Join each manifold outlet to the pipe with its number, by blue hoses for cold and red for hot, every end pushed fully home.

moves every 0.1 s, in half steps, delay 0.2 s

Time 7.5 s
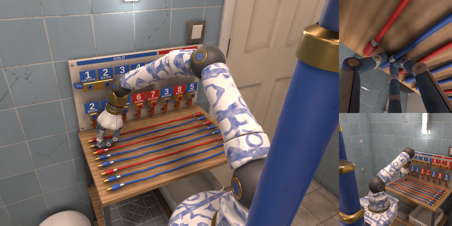C533 R447664442469594488559509419007t500475645i503501645m493501648e532568418

R520452462497556499500t500522490i472485476m533484473
R525454461494558499500t500525488i469483472m536482468
R529452468494558499500t500528485i467481467m538480463
R530450480496558501500t500529484i465481464m539480460
R529446500496558501500
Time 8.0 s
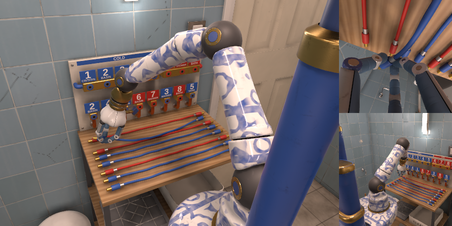C533 R454649433466594504506506400007t500475646i503501646m493501648e535547402

R529444521496556501500
R528444537496556501500
R524444546496558501500
R524440556496558501500
R525436565498556501500
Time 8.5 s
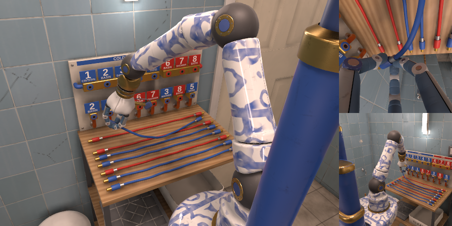C533 R462634442471594518454502411007t500475645i502501646m493501648e537537387

R529432575498552501500
R529432577498546501500
R522450572500530500500
R515470558500514500500
R508488533
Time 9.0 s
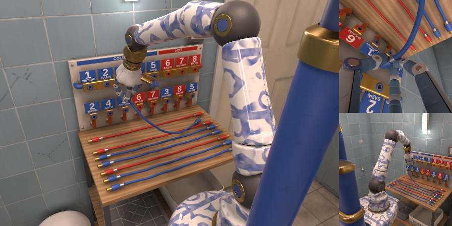C533 R469618461478594526423500436007t500475645i502501646m493501648e536537387

R502496511
Rt500526486i468482468m538481464
Rt500521491i473485477m532484474
R499500503t500524488i470484472m535482469
R491494511500498500500t500527485i467482467m538481463
R483490521500494500500t500528485i466481466m539480462
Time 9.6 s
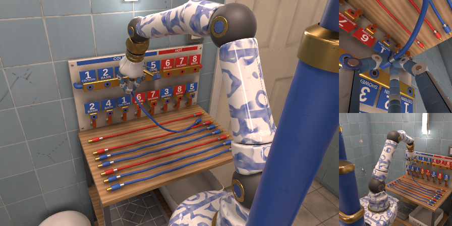C533 R469617464478594526423500436007t500475646i503501646m493501648e536538389

R486494522i466481465
R491498516m539480461
R493498512
R493500512
R495500513
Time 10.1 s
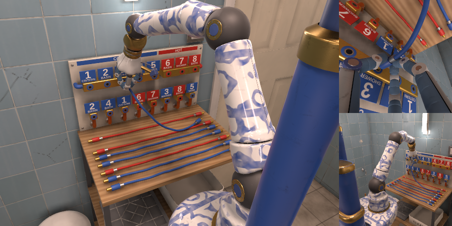C533 R466616468478594526425500434007t500475645i502501646m493501648e534541393

R494498519t500530483i465480462m541479458
R491500523t500533479i462479455m543478451
R490500524t500537476i459477448m545476444
R486500529t500538475i458477445m545476441
R484502533
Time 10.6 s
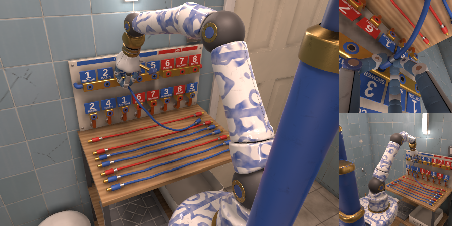C533 R465615471478594525424500434006t500476645i503501646m494502648e532544396

hold
Rt500536476
R495502513
R499502503
R501502497
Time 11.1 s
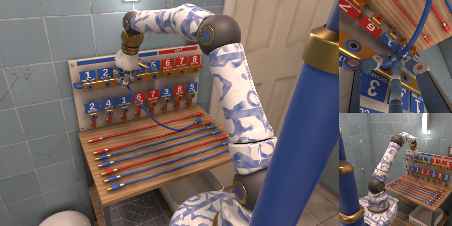C533 R464615472479595525424500435006t500478644i505503646m496503647e531545397

R502502496
hold
hold
Rt500520489i467481465m536480461
Rt500485500i497498496m506497493
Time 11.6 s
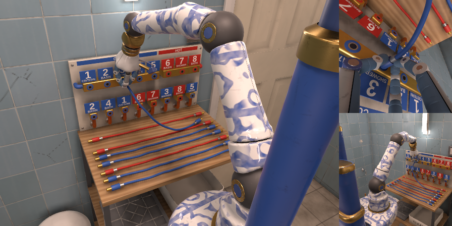C533 R465616472478594526425500434006t500477644i504502646m495502648e532544396

Rt500476499i508505501m494505499
Rt500476498
Rt500483499
Rt500501502
Rt500508503
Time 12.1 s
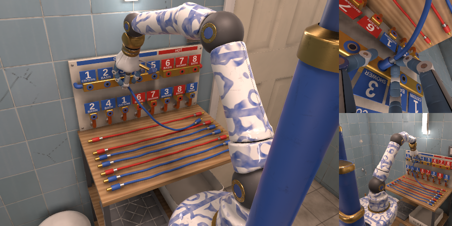C533 R465616472478594526425500434032t500452643i510506646m490506646e532544396

Rt500509503m499500500
hold
hold
hold
hold
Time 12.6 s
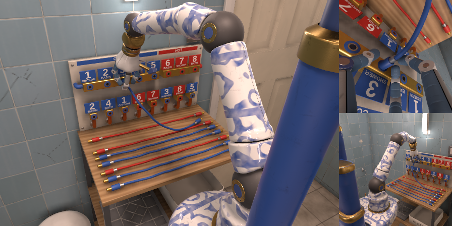C533 R465616472478594526425500434028t500460646i512507647m488507647e532544396

R514474493500504500500
R534450486500510500500
R568452490501524497500
R596472502501540497500
R610502519499548496500
R611530528499550496500
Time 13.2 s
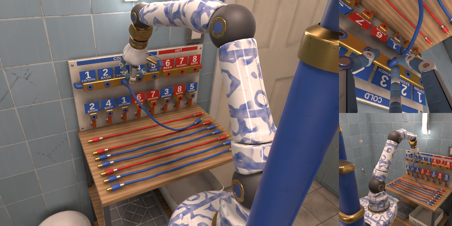C533 R478607471483594530414501449029t500460646i512507647m488507647e538537388

R601554535499550496500
R596568538499550496500
R589576541499548496500
R587580542501550494500
R585584543499550496500
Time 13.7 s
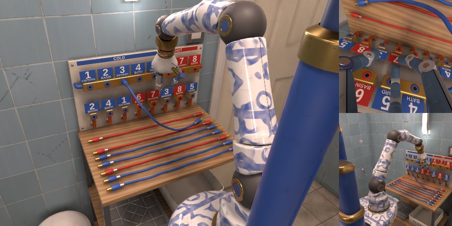C533 R509624481503594533400504497029t500460646i512507647m488507647e540538390

R581586541499550496500
R579592541499550496500
R570592535499546496500
R558584528498536497500
R542566519499524498500
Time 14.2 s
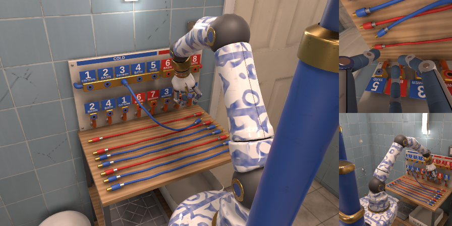C533 R530648491520594526409508541029t500460646i512507647m488507647e536549404

R524538510502514499500
R508510502502504499500
hold
hold
R501520497500500500500t500502500i497498500m502499500
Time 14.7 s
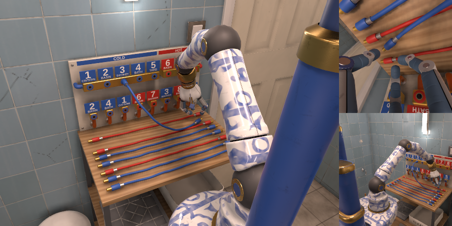C533 R535655493523594524413509548029t500460646i512507647m488507647e535554409

R504542495500502500500t500504500i495497500m504498500
R504550495t500504500
R504548495500502500500t500504500i495497499m504497500
R502538496t500504500i495497499m505497500
R502526499t500504501
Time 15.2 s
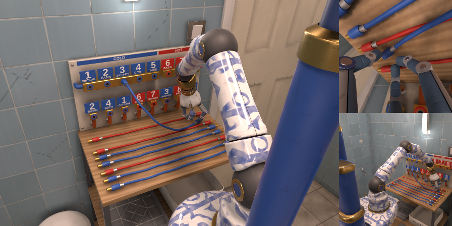C533 R536665492523594524414509549019t500465646i507504647m492504647e534558412

R502512499t500504501i496498500m505497500
Rt500505500i496498501m507497499
Rt500506499m508497498
R502504499t500507498i494497496m511495494
R496486498500494500500t500518493i480490484m526487481
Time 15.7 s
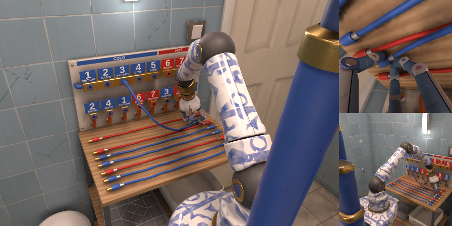C533 R535667491523594524413509549012t500470647i503501647m491502650e533559412

R487466495500486500500t500529486i469483469m538481465
R482458491501468502500t500529485i467482466m537481463
R483464490502452503500t500523490i472485476m532485473
R485470489502444503500t500523490i471485475m533485472
R482474488501442504500t500526487i469483470m536483467
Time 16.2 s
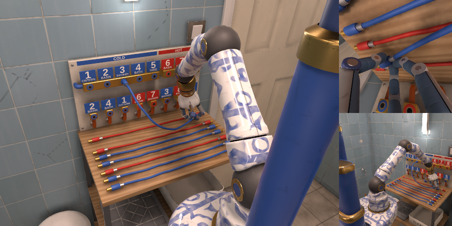C533 R532660490516594529405507529008t500474646i503500646m493500648e538552408

R480474489501440504500t500529485i466481466m538481463
R479474490501442504500t500530484i465481463m540481460
R475476488501442504500
R470478489499442506500
R464478490499442506500
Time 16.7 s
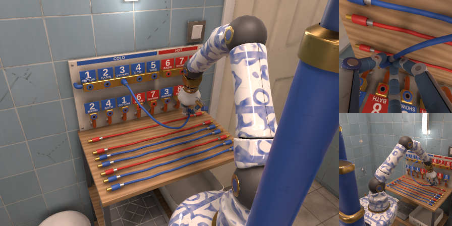C533 R525653486493594533405504470008t500474646i503501646m493500648e551546404

R457480493499444506500
R452488497499458506500
R453496503498476504500
R469500504498488501500t500527486i467482467m538482464
R488500501t500521490i473485476m532485473
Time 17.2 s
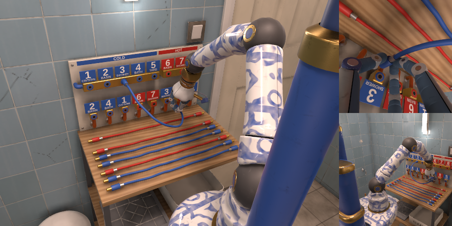C533 R513649485479594527422500438008t500474646i503501646m493500648e559549407

R500500500501500502500t500521491i473485477m531485474
R500500500
hold
hold
R491494508503496501500t500525488i469483471m535483469
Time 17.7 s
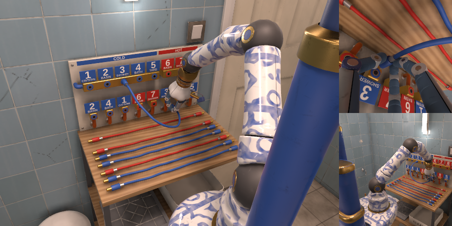C533 R512650486478594526423500436008t500474646i503501646m493500648e559550407

R484490516504494502500t500528485i466481466m538481463
R484492516t500529485i466481465m539481462
R490496514t500529484i465481464m539481461
R495500513500498500500
R495500513
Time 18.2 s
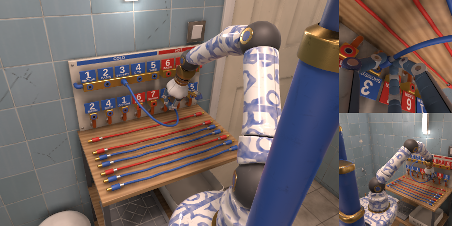C533 R509648489476593527425500434008t500474646i503501646m493500648e559551409

R495500513
R492500517t500528485
R490500521t500532482i462479457m542479454
R490500521t500535479i460477451m544477448
R486498526503500501500t500538475i458476443m546476440
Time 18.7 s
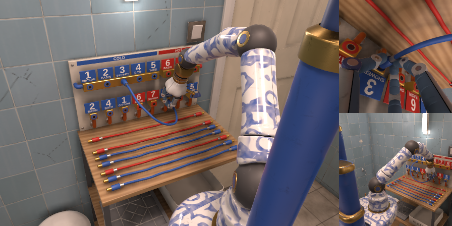C533 R508648492477594526425500434007t500475645i503502646m494501648e558554412

R484500530
R486500526m545476441
R489500522
R493500512
R497500502
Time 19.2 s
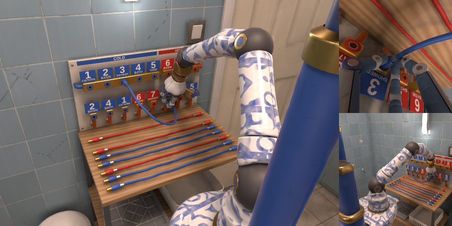C533 R507648494477594526425500434007t500477644i504503647m495502648e556556413

R501500497
R501500494
Ri457475444
Rt500535478i459476448m544476445
Rm545476444
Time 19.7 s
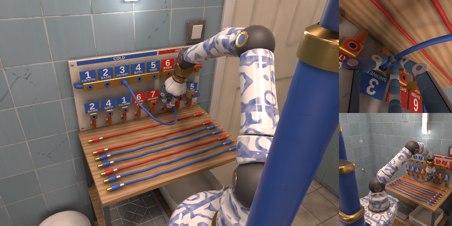C533 R507648493476593527425500434006t500476644i503502646m494501648e557554412

Rt500537476i458475444m545476441
Rt500521489i467481465m537481461
Rt500485500i497498495m508498493
Rt500475499i509505501m494506499
Rt500476498
Rt500484499
Rt500502502
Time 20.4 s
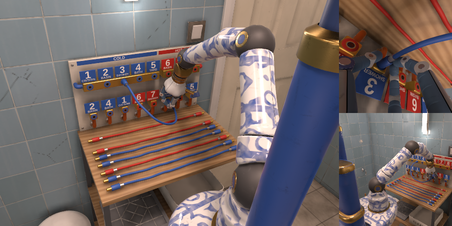C533 R507648493476593527425501433027t500455644i508504646m491504646e557554411

Rt500509503
hold
hold
Rt500502501
hold
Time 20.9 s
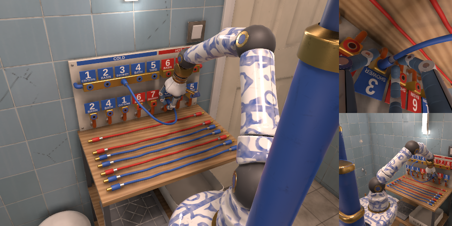C533 R507648493476593527425501434029t500460646i512506647m488507647e557554411

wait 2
R497470485500498500500
R492440467500494500500
R482418445501482497500
R467410430501472497500
R456410421501468497500
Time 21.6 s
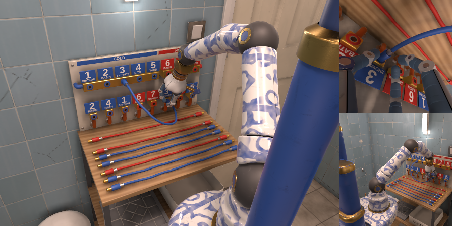C533 R505637486475593526430501429029t500460647i512506647m488507647e558547405

R446414418501468497500
R436422418501466497500
R429428418499466498500
R419442420499466498500
R408454422501466497500
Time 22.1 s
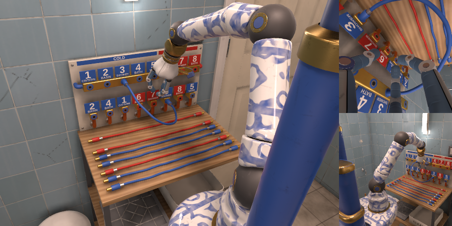C533 R492617467471593521451504413029t500460647i512507647m488507647e557536390

R400472428501468497500
R394488434500468500500
R391506439500468500500
R390522445502468499500
R393546457502468499500
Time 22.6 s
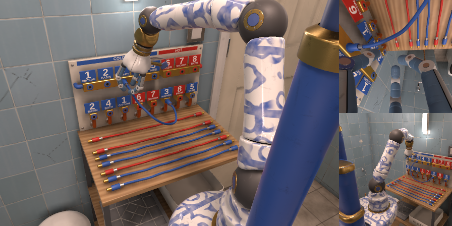C533 R466609447468594512479506402029t500460647i512507647m488507647e547537390

R404568473503468501500
R427592496503468501500
R451610514503468501500
R478618535504468502500
R500616546504470502500
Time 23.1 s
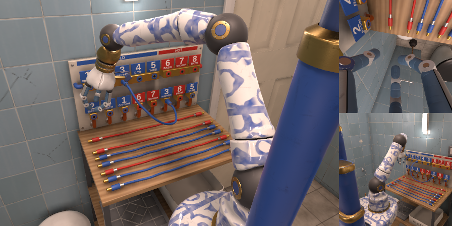C533 R440630440468595503512507401029t500460647i512507647m488507647e532551405

R515606550503476501500
R520590547501482502500
R515550529501490502500
R507516510
hold
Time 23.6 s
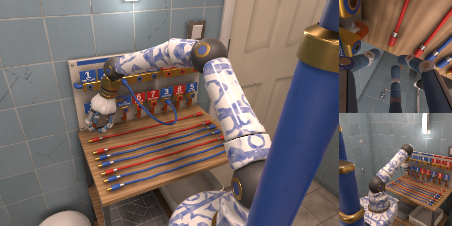C533 R442655451467594497532509406029t500460647i512507647m488507647e531567417

hold
hold
hold
R500520500504500502500t500505500i495497500m505497500
R500542500507498503500
R501552502506498501500t500505500i495497500
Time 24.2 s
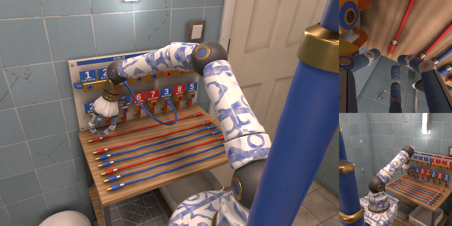C533 R442655451467594498532510406029t500460647i512507647m488507647e531567417

R501552504506500501500t500506500i494497500m505497500
R499542503t500505500m505497500
R499526503t500506500i496498499
R499512503t500506500
Rt500506500
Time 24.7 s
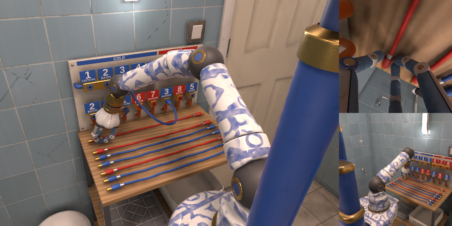C533 R442667451465594502533514407013t500470647i504502647m492503649e529571419

Rt500501500
R500506500t500512495i485492490m520490487
R502494499t500523488i472485476m532483473
R504480495t500531482i464481463m540479459
R505462489t500525487i468485469m537480465
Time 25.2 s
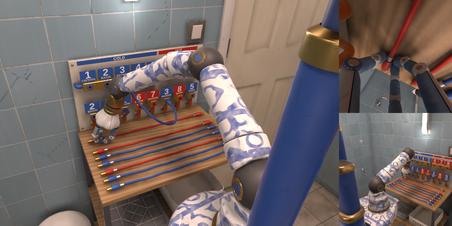C533 R442668451465594502533514407008t500475646i503500646m493502648e529571419

R505456489t500516492i474489478m531484474
R503472493t500514493i474490479m529484475
hold
Rm529483475
hold
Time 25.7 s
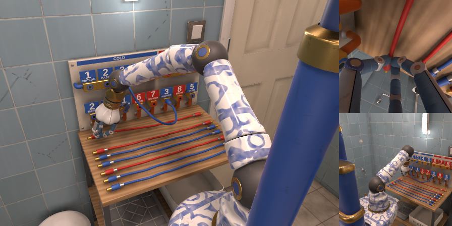C533 R443660450466594502533514407003t500481643i502496645m496502647e531566417

R502500499
R506508491500502500500
R510516483500504500500
R510522483500506500500
R509524484
R505522489500502500500
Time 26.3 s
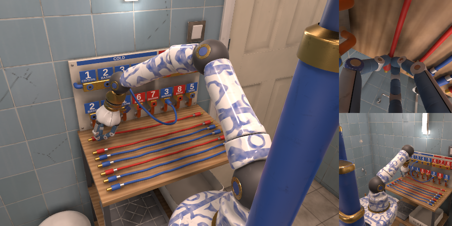C533 R445663447466594503530514406003t500481643i502496645m495502647e532565416

R504514495
R502508499
R500502500
hold
hold
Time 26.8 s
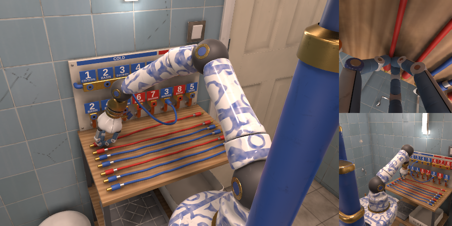C533 R446667446466594503529514405003t500481643i502496645m495502647e531565416

Rt500482500i505508500m497502498
Rt500484499i506509501m492505500
Rt500485499i507510501
Rt500487501i507508503m495503500
Rt500494503m498501500
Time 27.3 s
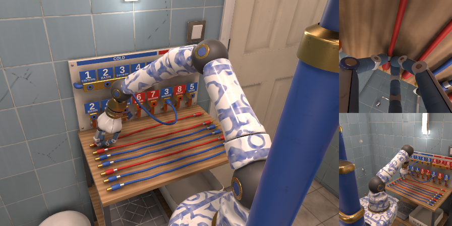C533 R446667446466594503529514405016t500468643i506501644m491505647e531565416

Ri503502501
Rt500500503
hold
hold
hold
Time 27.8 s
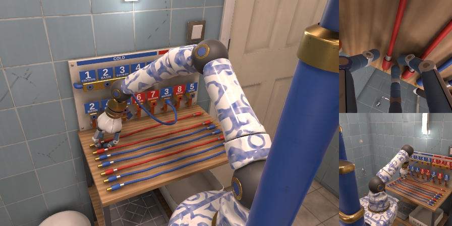C533 R446667446466594503529514405028t500460646i512506646m488507647e531565416

hold
hold
R499502503500472500500t500505500i496498500m505497500
R497504507502446499500
R497508509502438499500t500505500i496498500
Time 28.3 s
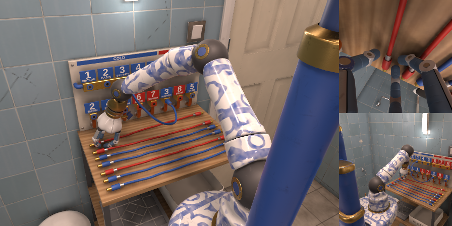C533 R445667445466594503532514406028t500461647i512507646m488507647e532567418

R496508505500446500500t500505500i496498500m505497499
R498506504500468500500t500505500i497498501m504497500
R499506503500488500500t500505500i498498501
Rt500505500i499499501
Rt500505500
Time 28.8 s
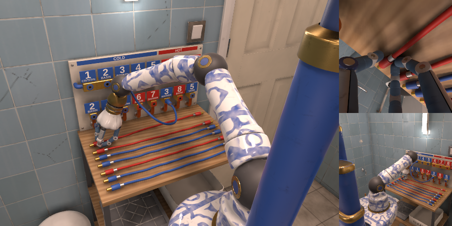C533 R445668447468594489569514429013t500470647i505503646m492503648e534578424

R497506499t500505500
Rt500505498i493496496m512495494
Rt500517493i479488484m526487481
R499504498t500527485i468482469m537480465
R501492497t500529483i465481464m539479460
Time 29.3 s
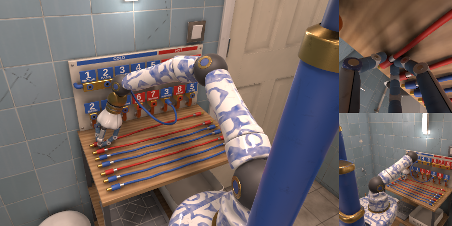C533 R445668447468594488569514429010t500474647i504502646m493503648e534578424

R503478493t500529484
R505462489t500526486i468482469m537481465
R505458489t500520491i473485477m531484474
R504472495i474486478m531484475
hold
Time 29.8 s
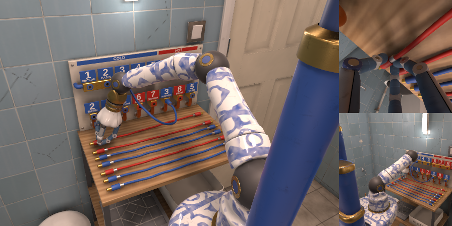C533 R445662445468594489568515429007t500476645i503501646m494502648e536573422

hold
R499500498
hold
hold
hold
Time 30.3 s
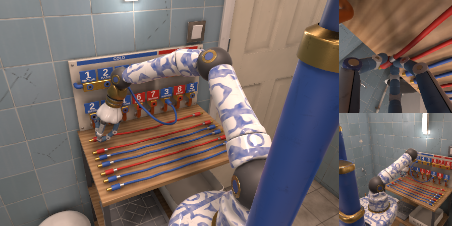C533 R446660444468594488568514428007t500476645i503501646m494502648e536572422

R510474483499506498500
R520448465497514499500
R529428454494532499500t500522490i472485476m532483472
R536424454489548495500
R544420458487554495500t500524488i469483472m535482468
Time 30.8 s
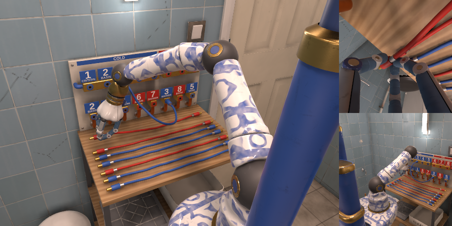C533 R450648437467594492555512417007t500476645i503501646m494502648e540562416

R551418465488556496500t500527485i467482467m538480463
R559418477487556499500t500529485i466481465m539479461
R565418489486554500500
R569418506486554500500
R574418520486556500500
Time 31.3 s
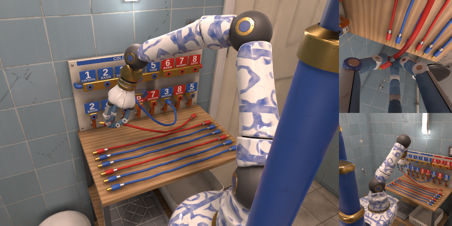C533 R464629431466594498512502401007t500476645i503501646m494502648e552540396

R576422537487554502500
R575430553488554503500
R572450574489552505500
R566476586492548506500
R547524589492544506500
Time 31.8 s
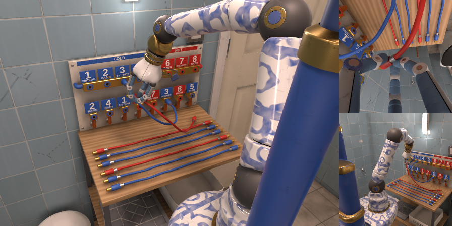C533 R483610443463593506462491408007t500476645i503501646m494502648e560532381

R524568581495542506500
R504596570495538506500
R491606557496534505500
R481610547498530504500
R474608540501524504500
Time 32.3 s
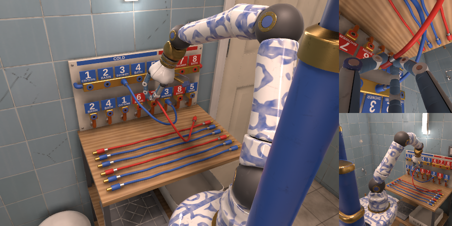C533 R489630465462591514430482431007t500476645i503501646m494502648e560540395

R474592530502514503500
R480574521501508502500
R488542511
hold
R499500498t500526486i468482468m537481464
